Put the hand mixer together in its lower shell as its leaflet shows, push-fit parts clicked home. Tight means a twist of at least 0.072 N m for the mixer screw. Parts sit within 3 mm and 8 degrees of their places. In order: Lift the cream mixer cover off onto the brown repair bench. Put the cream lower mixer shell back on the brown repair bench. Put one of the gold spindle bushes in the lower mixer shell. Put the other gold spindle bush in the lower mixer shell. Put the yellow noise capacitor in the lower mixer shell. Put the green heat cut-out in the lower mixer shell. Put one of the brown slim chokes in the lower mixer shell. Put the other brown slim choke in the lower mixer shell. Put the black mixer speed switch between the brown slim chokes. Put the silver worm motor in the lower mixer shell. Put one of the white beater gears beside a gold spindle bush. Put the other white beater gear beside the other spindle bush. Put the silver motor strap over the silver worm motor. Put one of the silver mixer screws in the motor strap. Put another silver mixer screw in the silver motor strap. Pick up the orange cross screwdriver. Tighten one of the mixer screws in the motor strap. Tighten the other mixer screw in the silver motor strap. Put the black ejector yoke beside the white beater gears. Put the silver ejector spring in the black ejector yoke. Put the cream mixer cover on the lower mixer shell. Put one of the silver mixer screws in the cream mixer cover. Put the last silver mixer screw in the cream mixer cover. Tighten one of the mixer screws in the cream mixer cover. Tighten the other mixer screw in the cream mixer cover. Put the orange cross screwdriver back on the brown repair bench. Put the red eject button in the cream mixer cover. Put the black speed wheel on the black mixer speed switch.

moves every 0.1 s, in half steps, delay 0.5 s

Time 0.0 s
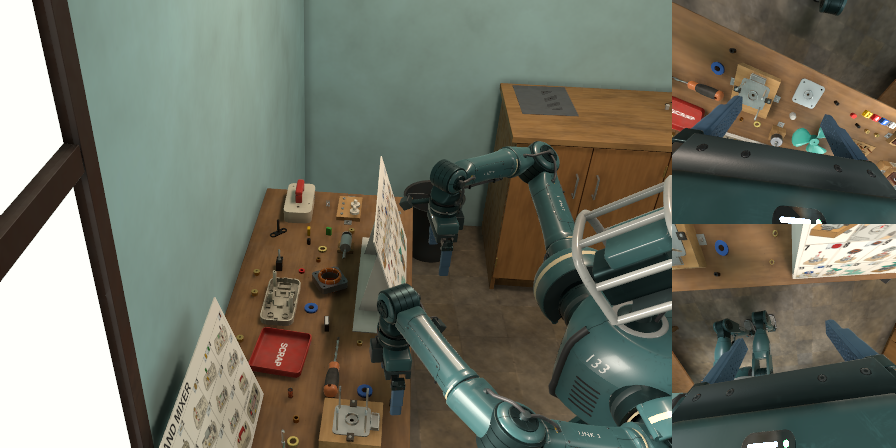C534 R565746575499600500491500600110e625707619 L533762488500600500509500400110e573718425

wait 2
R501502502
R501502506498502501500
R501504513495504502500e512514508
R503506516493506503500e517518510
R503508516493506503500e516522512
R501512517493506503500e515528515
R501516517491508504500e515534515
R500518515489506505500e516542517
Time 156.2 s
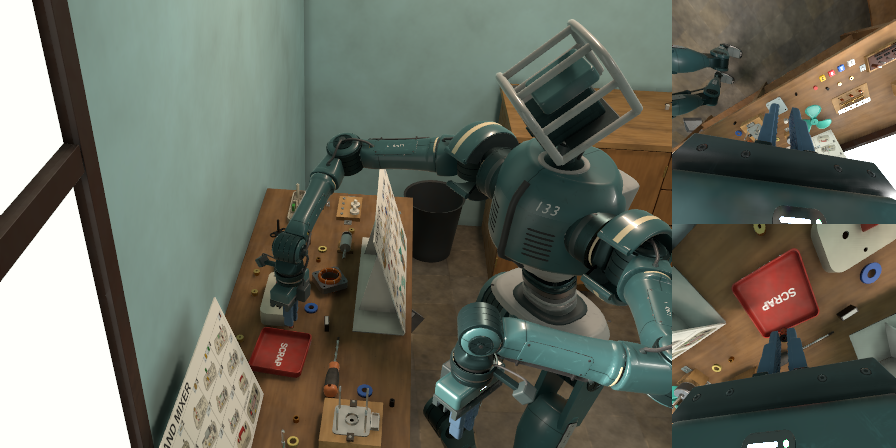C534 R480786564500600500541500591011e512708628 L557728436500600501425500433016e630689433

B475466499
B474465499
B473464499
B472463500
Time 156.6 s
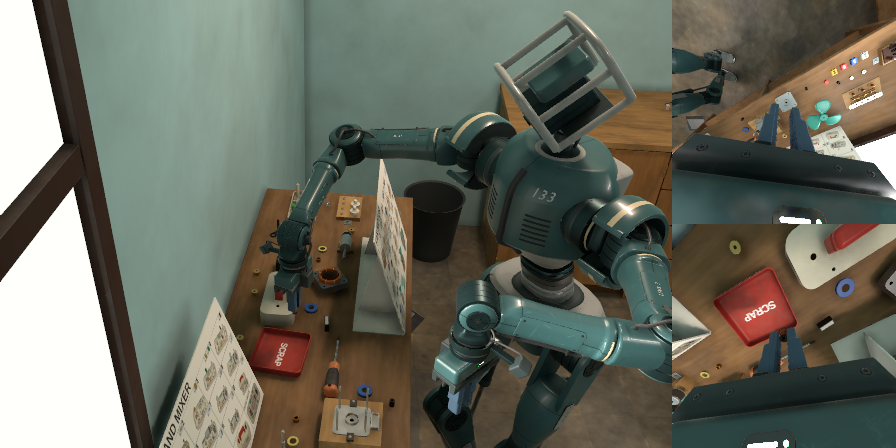C534 R481786578500600500541500591011e513708642 L558728449500600501425500433016e631689446

B472462500
B472462500
B472463499
B473464499
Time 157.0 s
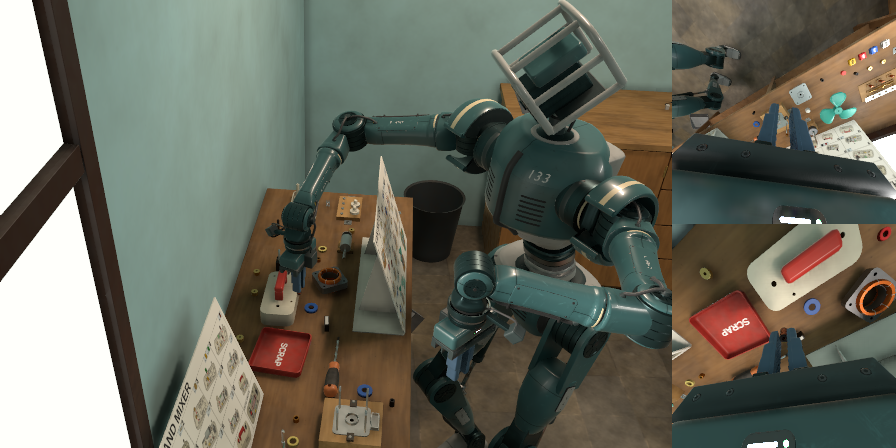C534 R483786597500600500542500591011e515708661 L560728468500600500425500434016e633689465

R500500500 B474465499
B475466500
B476468500
B478470500
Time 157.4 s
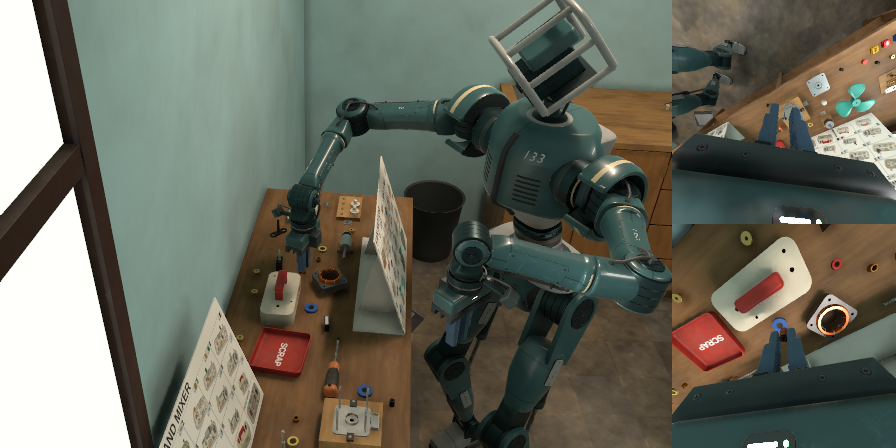C534 R486786618500600500542500591011e517708682 L562727489500600500425500434016e635689486

B480473499
B481476499
B483478500
B486481500
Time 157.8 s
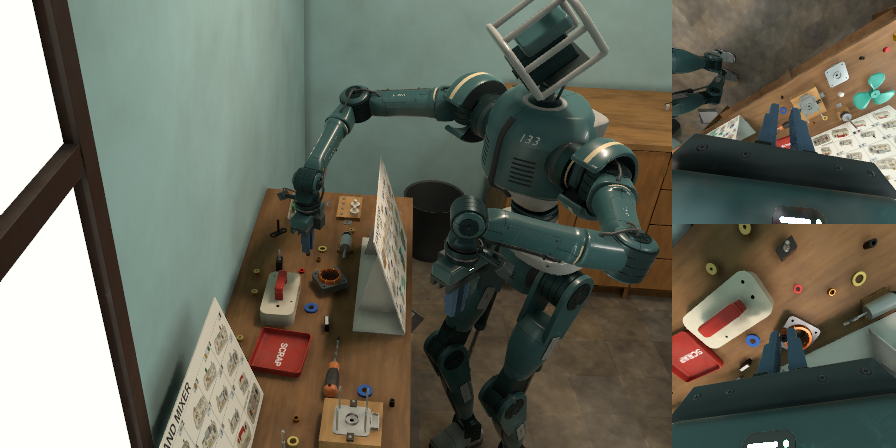C534 R488786638500600500542500591011e520708701 L564727509500600500425500434016e637689505

B489485500
B492489500
B495492500
B497496500
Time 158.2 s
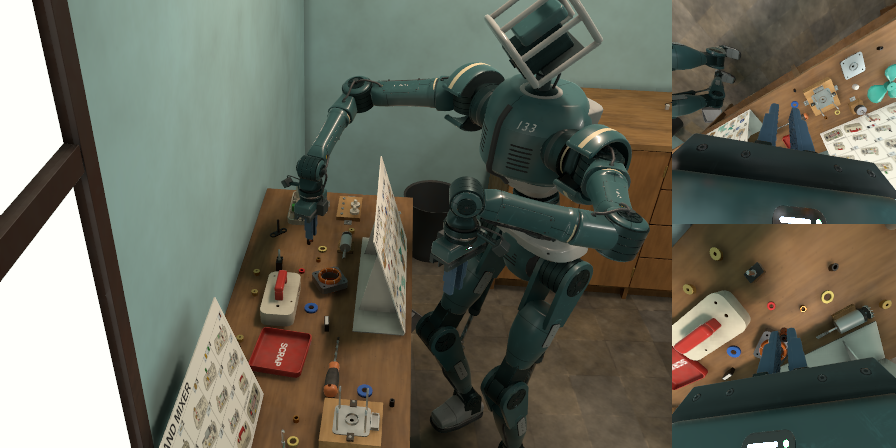C534 R489787653500600500542500591011e522708717 L565727524500600500425500434016e638689521

hold
hold
hold
hold
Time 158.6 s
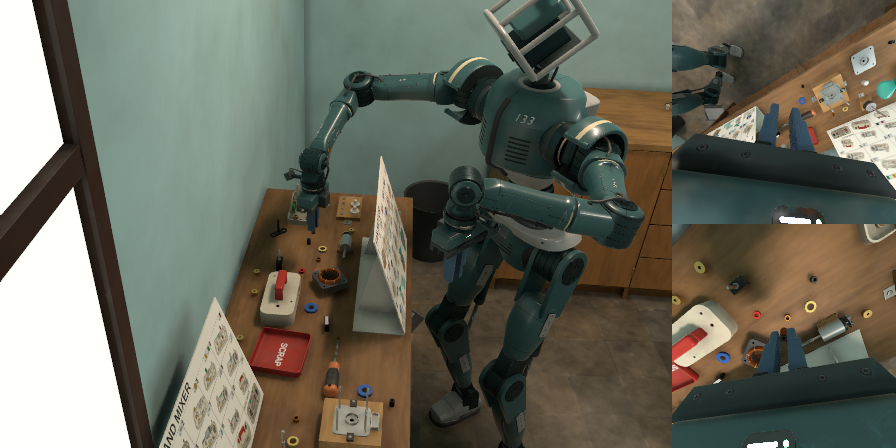C534 R490786662500600500542500591011e523708726 L566727533500600500425500434016e639689529

hold
R500486500
R499472503
R496466517500504500500
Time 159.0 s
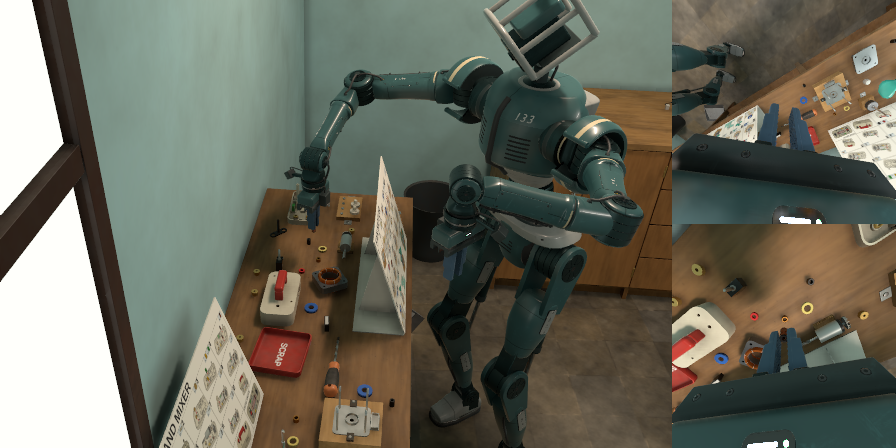C534 R491786663500600500542500591011e523708727 L566727534500600500425500434016e639689531

R493466538500510500500
R484480568500516500500
R479498592499522498500
R480510603499528498500
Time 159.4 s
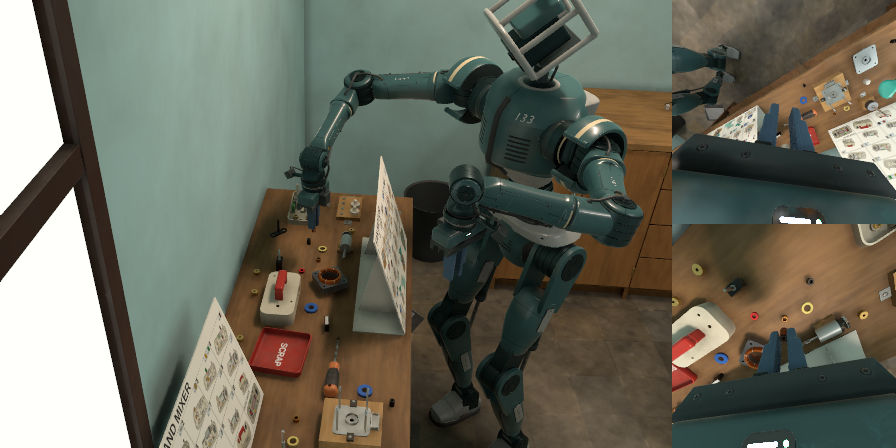C534 R490785663500600500542500591011e523708727 L566727534500600500425500434016e639689530

R478514608502534499500
R477518606503536501500
R479522606501538502500
R479526606500538500500
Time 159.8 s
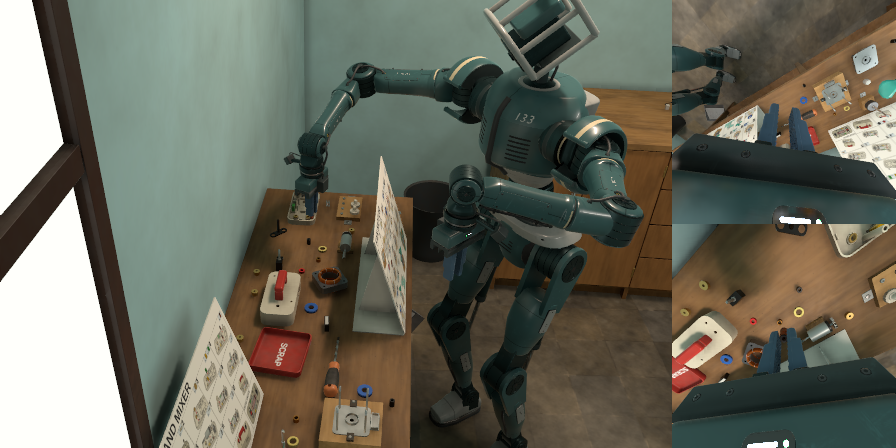C534 R488779672500600500548500588011e525705735 L566728534500600500425500434016e639689531

R476526604500538500500
R475530603501538502500
R479534601501536502500
R480540594501530502500
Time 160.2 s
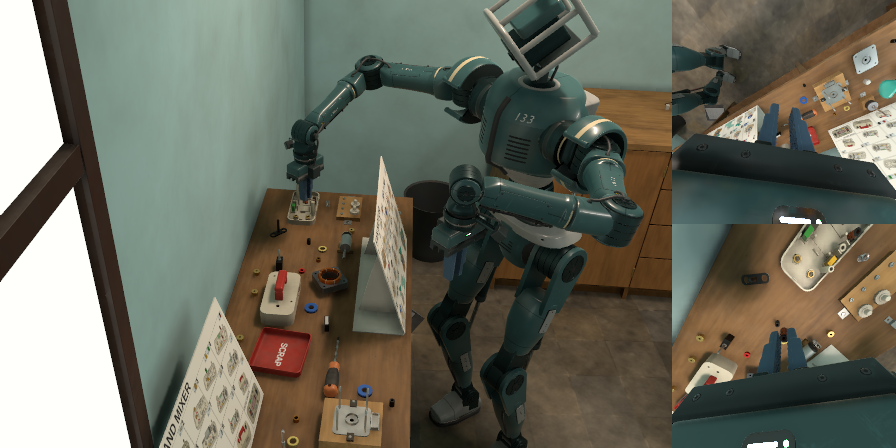C534 R483782695500600500568500573011e532704748 L566727534500600500425500434016e639689531

R482544582500526500500
R487548560502520499500e495512489
R492548536503514501500e488514483
R495536518
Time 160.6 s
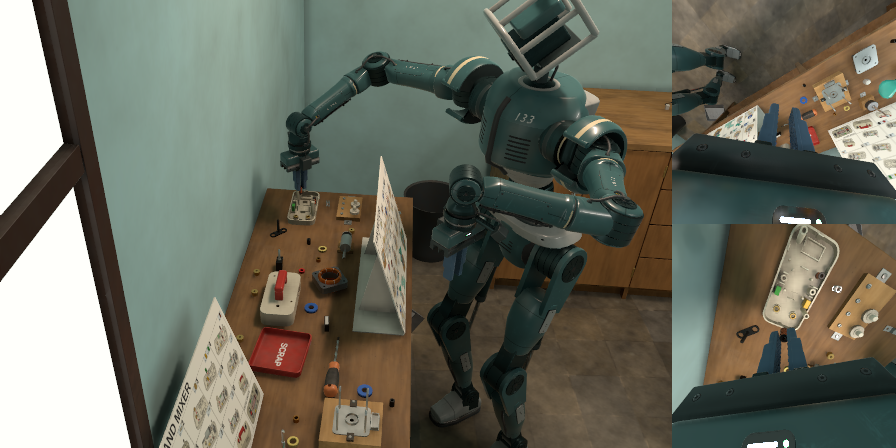C534 R478788719500600500587500550011e537705755 L566727534500600500425500434016e639689531

R499524507500504500500
R501512502
R500506500
R499502498
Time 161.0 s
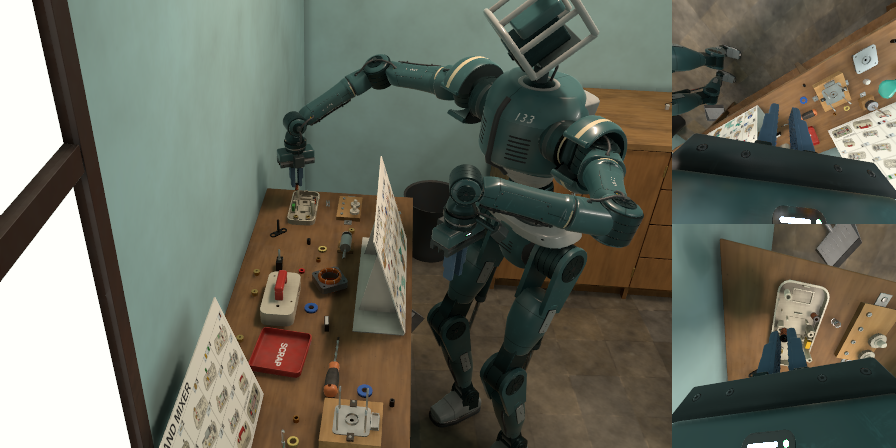C534 R474798737501600500595500531011e538708755 L566727534500600500425500434016e639689531

hold
hold
R500500500
hold
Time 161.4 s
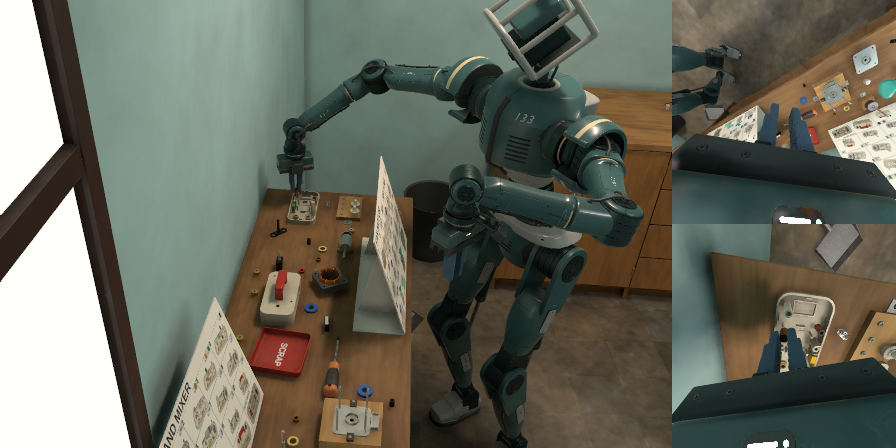C534 R474804739500600500596500527011e536710752 L566727534500600500425500434016e639689531

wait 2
R498502501
R496506502
R498508501
R500508500
R500508500
R500508500
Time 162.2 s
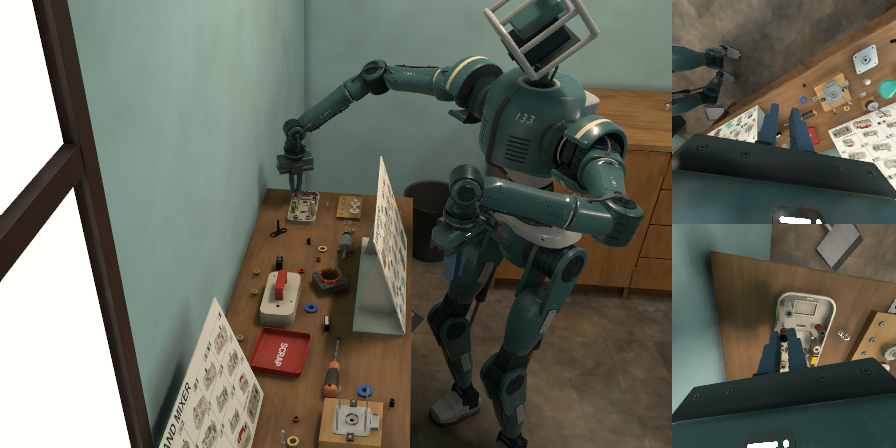C534 R474804739500600500596500527011e536710752 L566727534500600500425500434016e639689531

R500508500
R500508500
R500508500
R500510500
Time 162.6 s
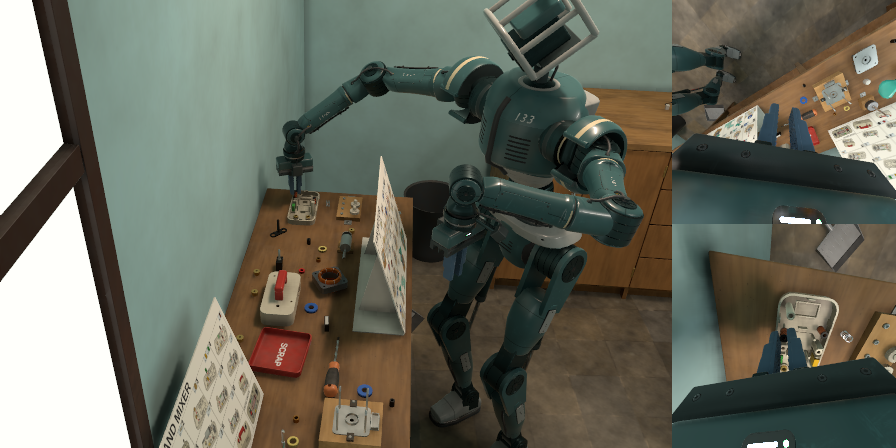C534 R473806739500600500596500527011e536711751 L566727534500600500425500434016e639689531

R500510500
R500508500
R500508500
R500508500
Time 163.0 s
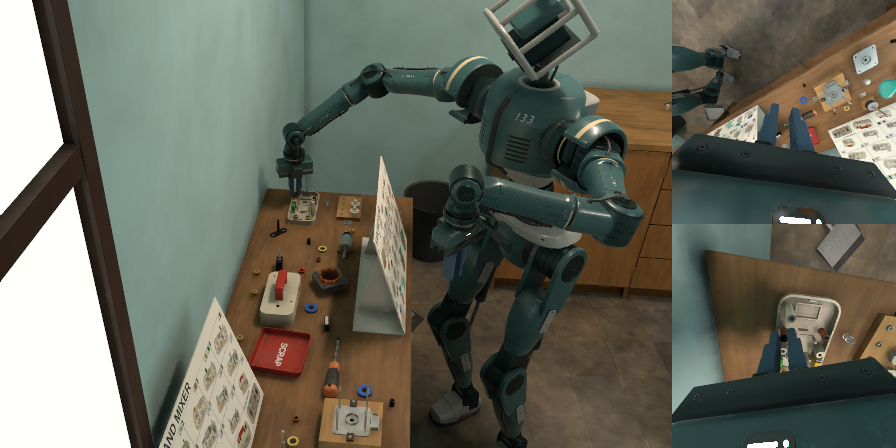C534 R473808739500600500596500527011e535713750 L566727534500600500425500434016e639689531

R498508501
R500508500
R500506500
R500500500
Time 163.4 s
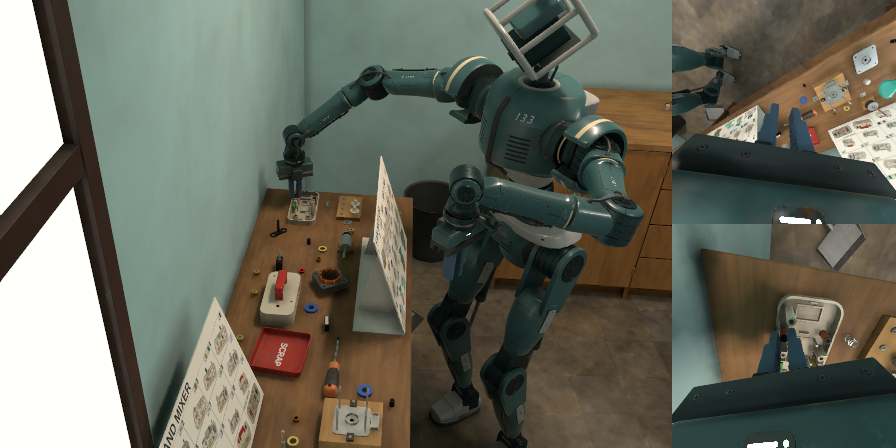C534 R473810739500600500596500527011e535714749 L566727534500600500425500434016e639689531

hold
hold
hold
hold
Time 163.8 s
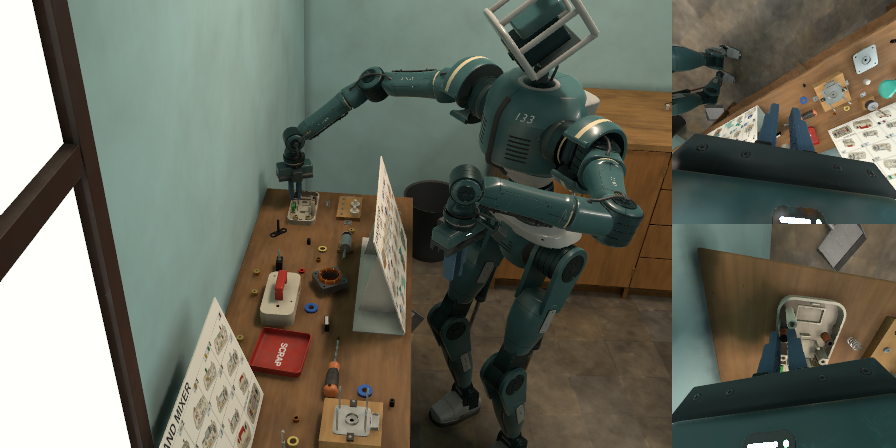C534 R473811739500600500596500527011e535715749 L566727534500600500425500434016e639689531

hold
R500500500500500500510
R502500499500500500505
hold
R500500500
hold
R499488498
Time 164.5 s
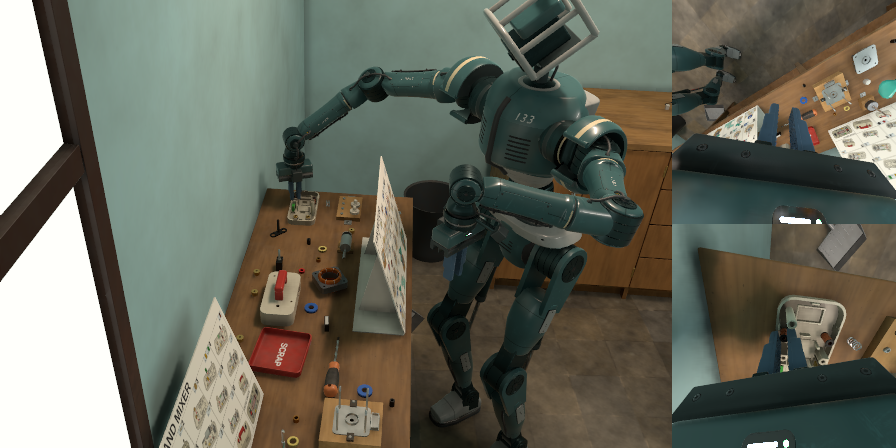C534 R473811739500600500596500527011e535715749 L566727534500600500425500434016e639689531

R501472497500504500500
R504458485501518502500
R508452468501532502503
R510446454503548501500
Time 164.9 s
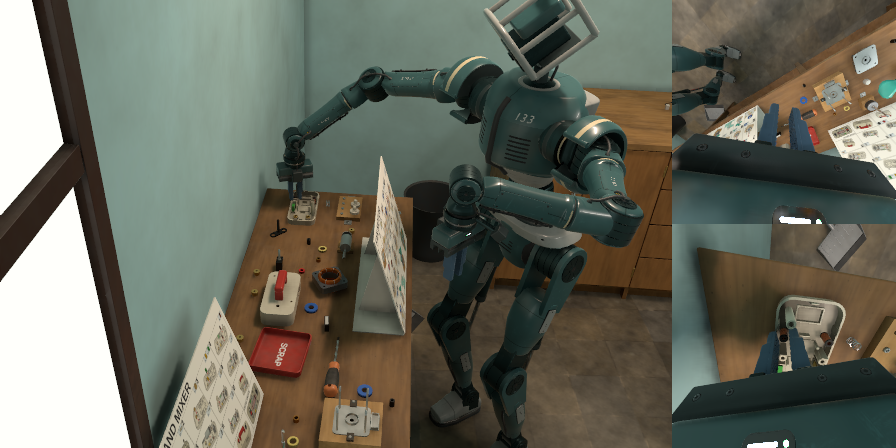C534 R473811739500600500596500527016e535715749 L566727534500600500425500434016e639689531

R512442449503558501504
R513442451502564499500
R514446452502568499500
R512452453502568499500
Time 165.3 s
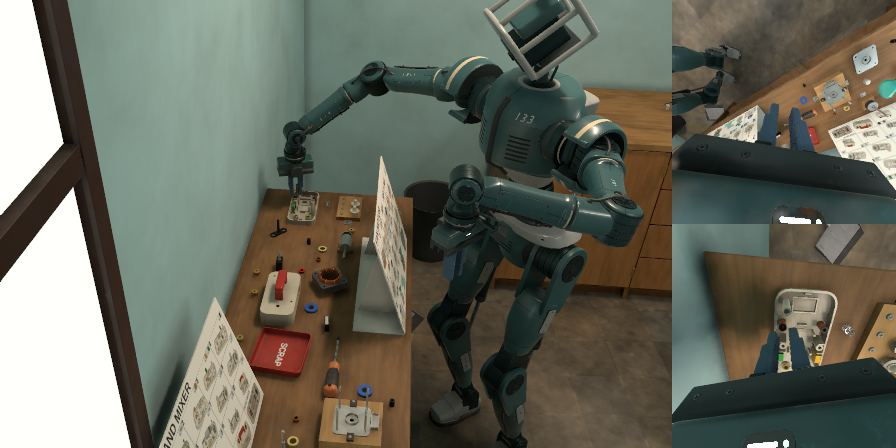C534 R474804737500600500598500518016e536711752 L566727534500600500425500434016e639689531

R510456454502568499504
R507460451502568499500
R507466451502568499500
R503472448502568499500
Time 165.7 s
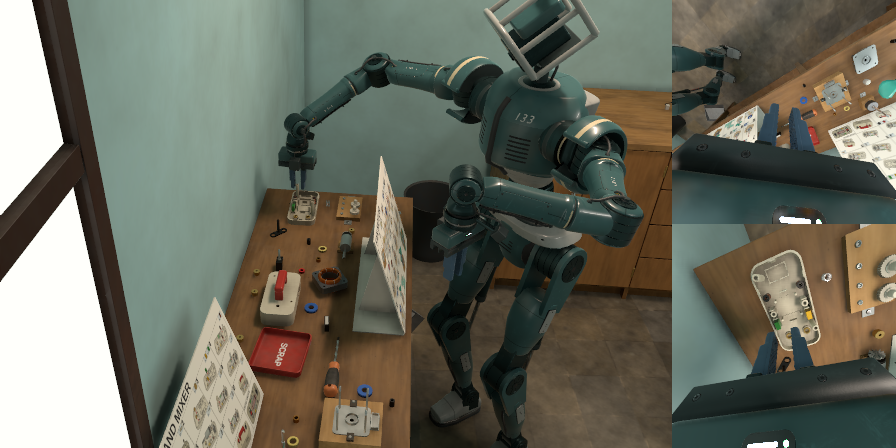C534 R477791726500600502596500473020e537706755 L566727534500600500425500434016e639689531

R501478447501568497505e481490476
R499484444501566497500e475494467
R497490443501568497500
R496498445501568497500
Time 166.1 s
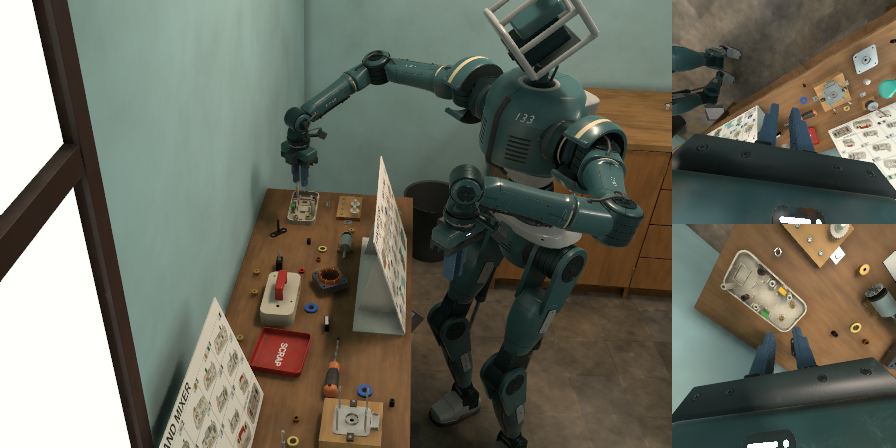C534 R479782715503600503570500429024e537704754 L566727534500600500425500434016e639689531

R491502445502568499500
R490508443499568498500
R490512443499566498500
R487514445500566500500
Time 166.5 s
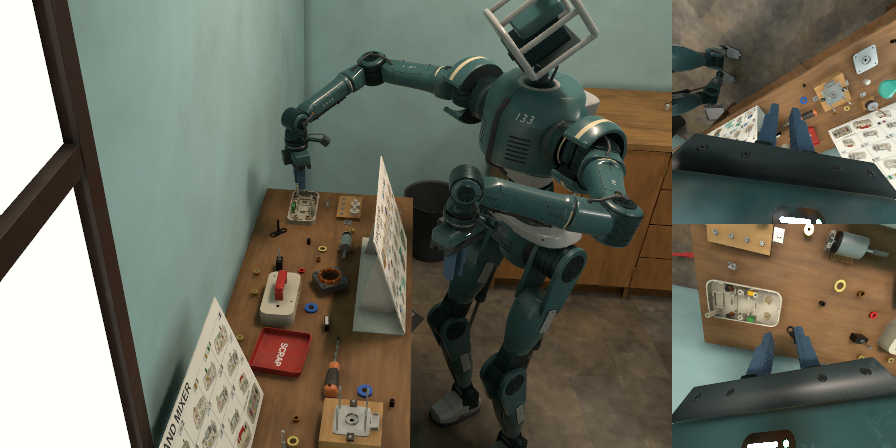C534 R479777703506600501526500403029e533702749 L566727534500600500425500434016e639689531

R486516443498568501500
R486520443497568499500
R483524442497566499500
R482526438497566499500
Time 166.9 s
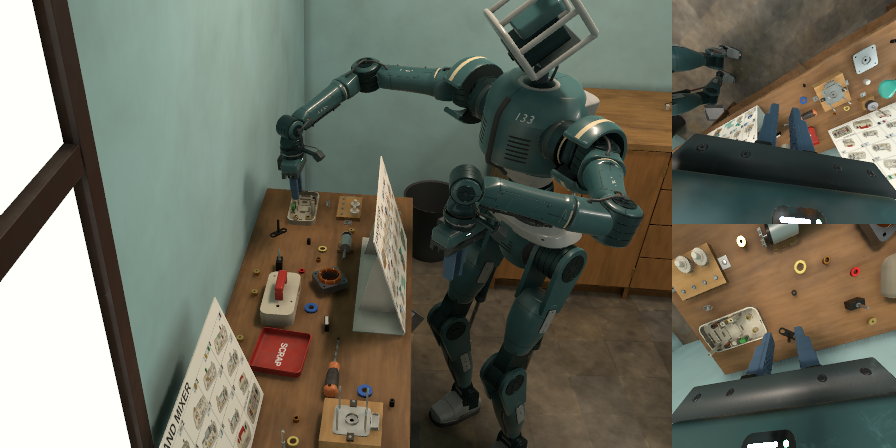C534 R478778691508600497474500404029e528704741 L566727534500600500425500434016e639689531

R481528436498568501500e488512448
R479530437498564501500e488512442
R478532435496560502500
R481532441498552501500
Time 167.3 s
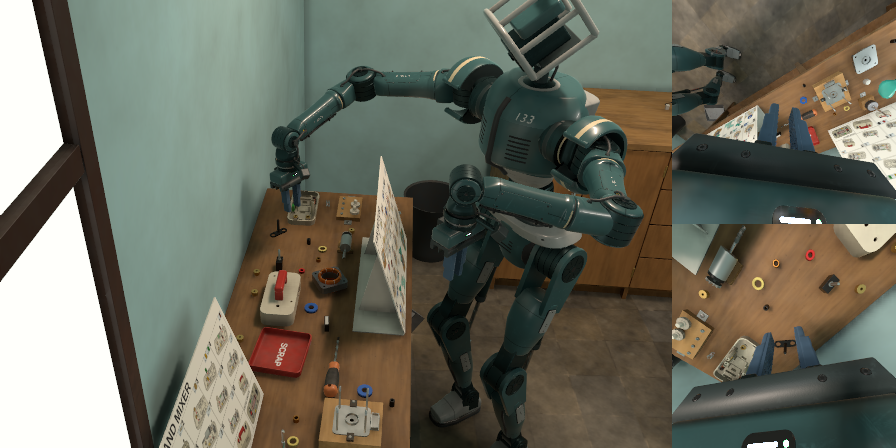C534 R474782678507599492429500429029e524707732 L566727534500600500425500434016e639689531

R482530449498542501500
R487524464498528501500
R494516481499514503500
R496508491499506503500
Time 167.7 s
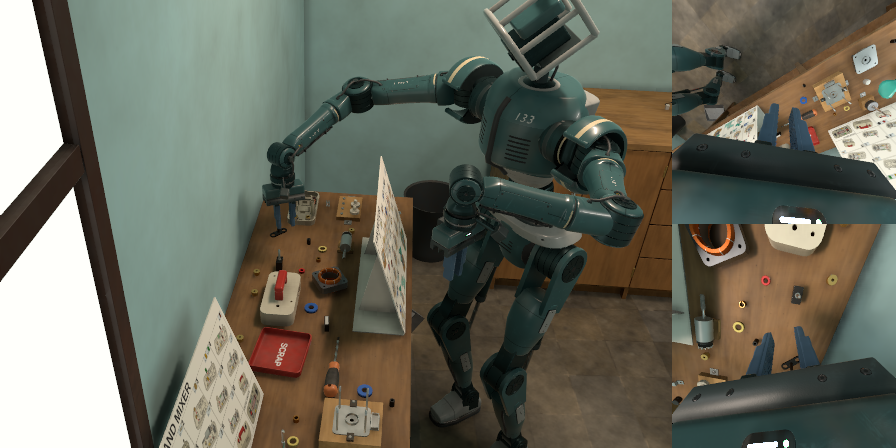C534 R470789664504599488404500472029e521711720 L566728534500600500425500434016e639689531

R498504496500504500500
R498502496
hold
hold
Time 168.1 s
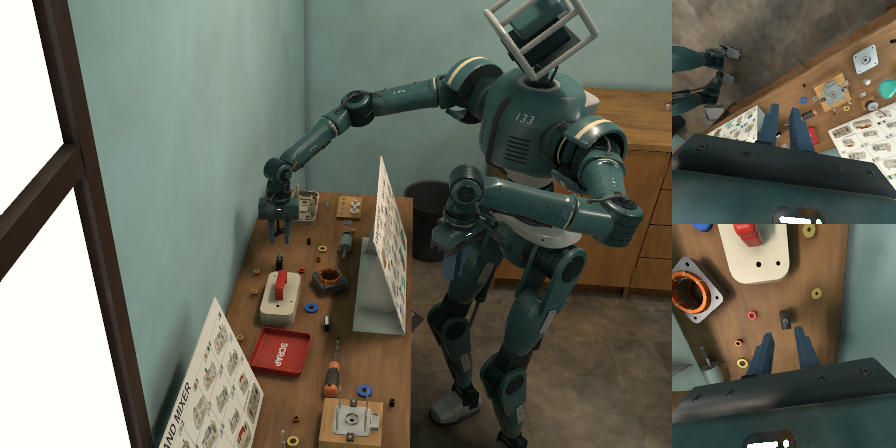C534 R467795654500599486400500500029e521715707 L566727534500600500425500434016e639689531

hold
hold
hold
hold
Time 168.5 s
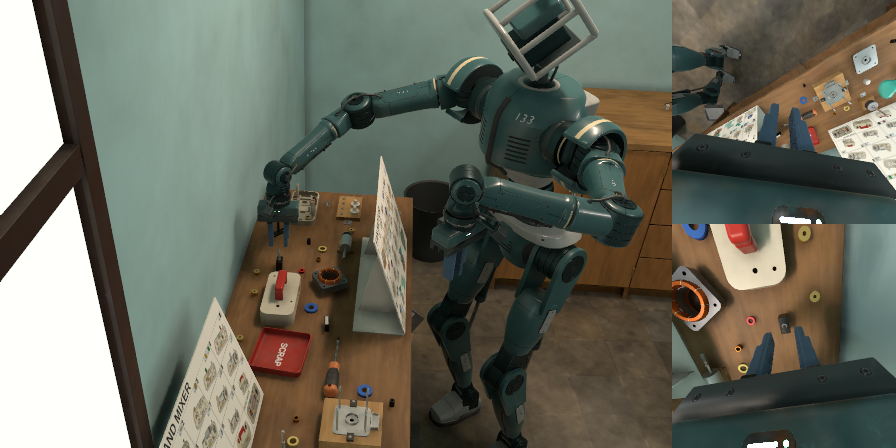C534 R466796653500599486400500502029e521716706 L566727534500600500425500434016e639689531

R502512499500502500500
R502526499500504500500
R502536499
R500538500
R500536500
R500530500
R502526499
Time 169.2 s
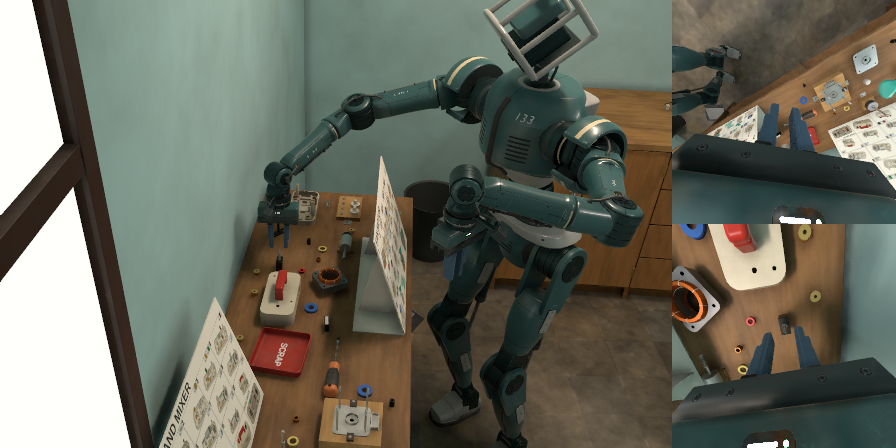C534 R467798653499599486400500503029e521717705 L566727534500600500425500434016e639689531

R500520500
R499514498
R500508500500500500479
R500504500
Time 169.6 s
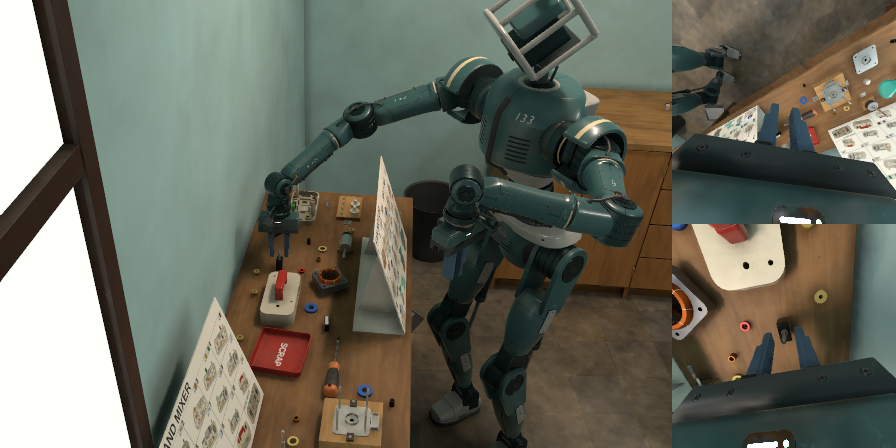C534 R467806653500599486400500504029e523721701 L566727534500600500425500434016e639689531

hold
hold
hold
hold
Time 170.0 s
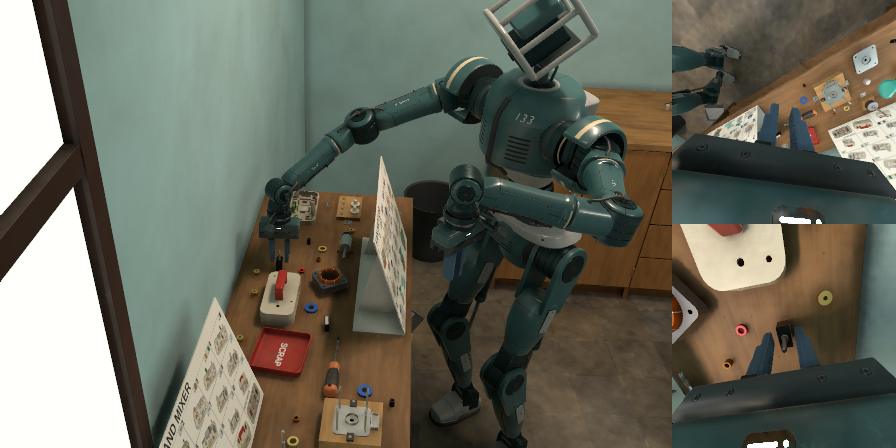C534 R467810653500599486400500504029e524724698 L566727534500600500425500434016e639689531

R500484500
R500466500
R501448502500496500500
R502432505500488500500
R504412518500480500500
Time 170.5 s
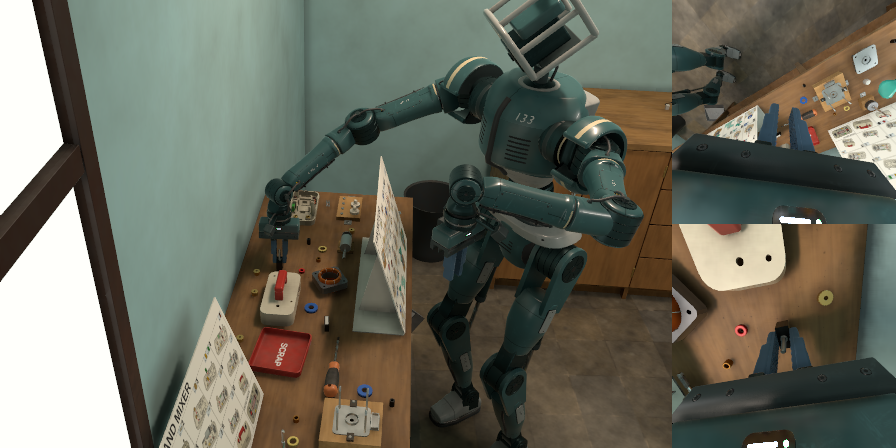C534 R467810653500599486400500504017e524725698 L566727534500600500425500434016e639689531

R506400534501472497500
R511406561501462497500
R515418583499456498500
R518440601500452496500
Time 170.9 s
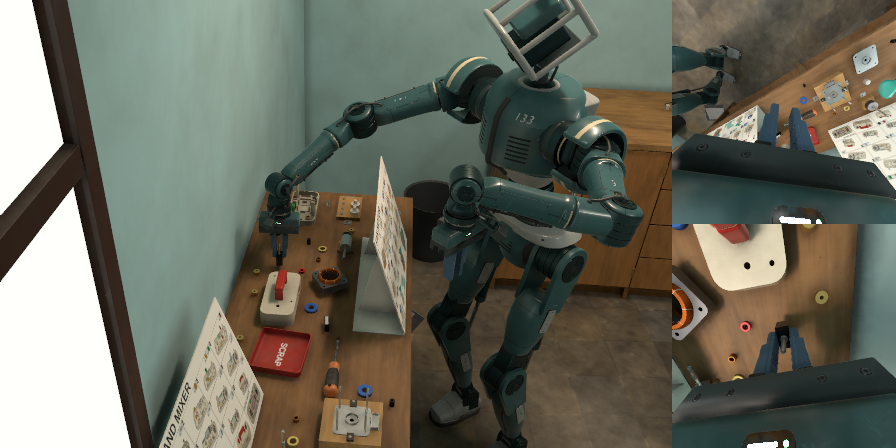C534 R467803653499599486400500503017e522720703 L566727534500600500425500434016e639689531

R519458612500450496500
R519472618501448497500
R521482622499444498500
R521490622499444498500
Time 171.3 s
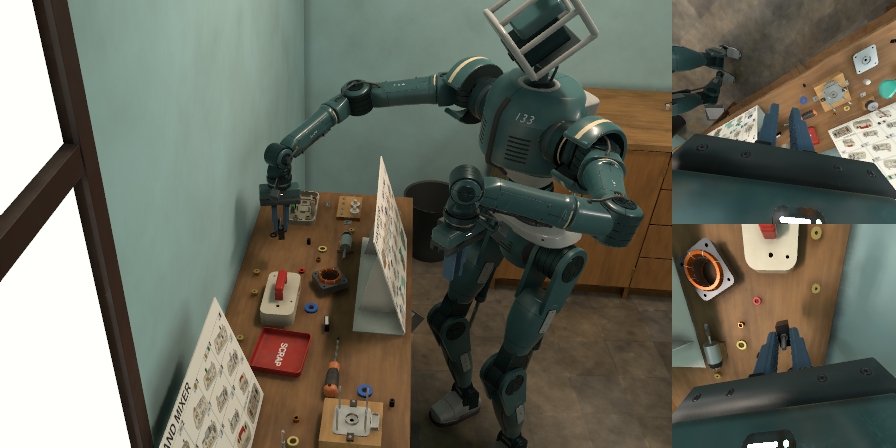C534 R468783661502599487402499481017e521709717 L566728534500600501425500434016e639689531

R521496622501446497500
R521502622501446497500
R519508623499448498500
R518516621500450500500
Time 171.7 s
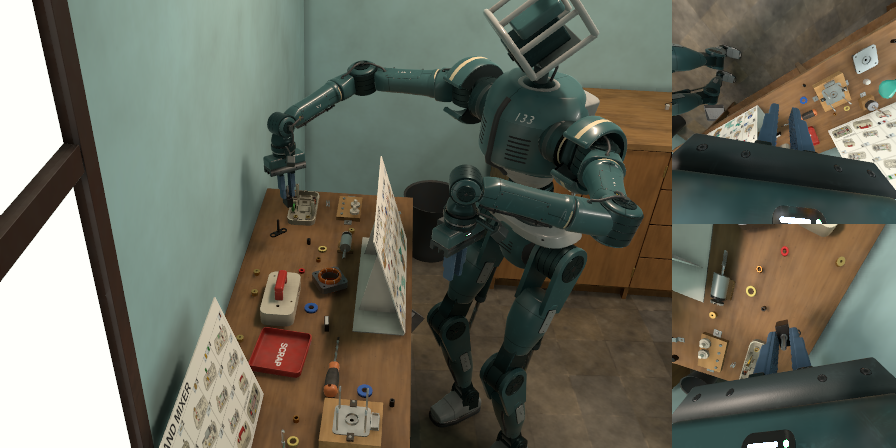C534 R472772685507599488416500446017e526704737 L566728534500600501425500434016e639689531

R519526618500454500500
R517548608502458499500
R513570590500464500500
R508588558500474500500
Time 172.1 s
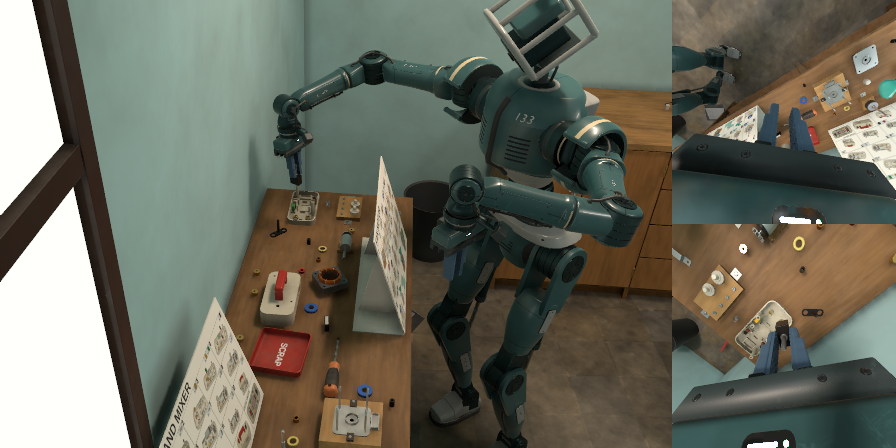C534 R477771712512599492446500416017e535702752 L566727534500600501425500434016e639689531

R503598527500484500500e481524476
R501590506e476528469
R498570501501498502500e482524473
R500546500e487518481
